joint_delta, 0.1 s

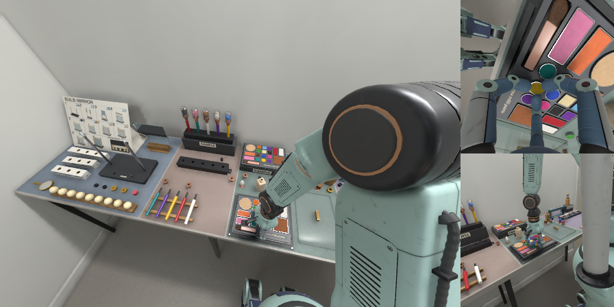R joints -23 26 138 -17 10 41, 275 129 20, 0 0 -100, 100 -2 0, 20, tips 0 -19 133, 16 7 132, -15 8 133. Torso joints 284. Base. Camera 49 225 713, 65 12 -75, 18 -98 0

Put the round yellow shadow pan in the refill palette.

R501500500500500500502t500498500i502501500m498501500 B500500500
